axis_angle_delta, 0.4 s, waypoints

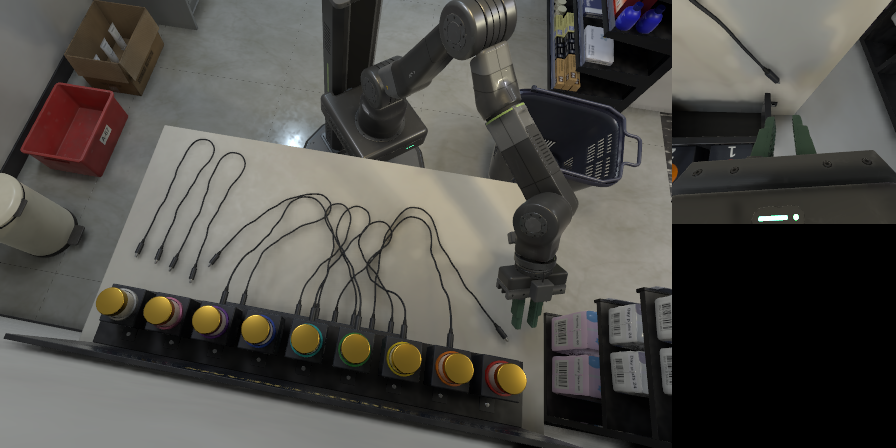R 765 -116 93, 66 -27 -70, 37 93 0, 21. Base. Camera 662 -495 882, -30 17 -94, 47 88 1

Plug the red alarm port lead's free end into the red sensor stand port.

position: -2.3 -2.1 -1.7; rotation: 0.00 0.01 1.00 25.4
base: 0.0 0.0 0.0
